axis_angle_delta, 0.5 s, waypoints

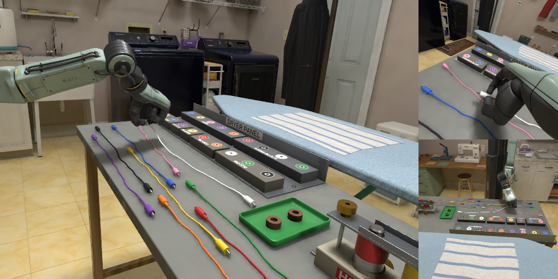R 415 -308 53, 20 26 -95, 81 -59 1, 0, tips 22 42 129, 25 67 131, 8 54 76, -13 52 67. Base. Camera -463 -716 329, 93 22 -31, 25 -97 6

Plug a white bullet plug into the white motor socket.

position: -3.5 -12.9 2.6; rotation: -0.81 0.40 0.42 35.1; thumb: 0.2 1.6 -0.9; index: 0.4 -1.7 -1.1; middle: 0.0 0.0 -0.1; ring: 0.0 0.0 0.0
base: 0.0 0.0 0.0
